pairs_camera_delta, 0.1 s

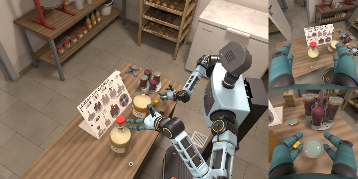R 230 30 1749, -52 -8 85, 77 -46 43, 53, tips 19 -35 131, 19 35 131, -19 36 131, -19 -35 131. L 29 128 1068, -57 -11 82, 75 -48 46, 112, tips 19 66 131, 19 -66 131, -19 -66 131, -19 66 131. Base. Camera 2198, 4 -65 -76

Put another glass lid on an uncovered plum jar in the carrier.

R: position x=-38 y=-61 z=-14 rotation rx=-0.5 ry=+8.0 rz=+9.2 grip=-1 thumb thumb_x=+0 thumb_y=+0 thumb_z=+0 middle middle_x=+0 middle_y=-5 middle_z=+0 ring ring_x=+0 ring_y=+5 ring_z=+0 | L: position x=-1 y=+0 z=+0 rotation rx=+0.0 ry=+0.1 rz=+0.0 | base forward=+0 left=+0 turn_left=+0.0
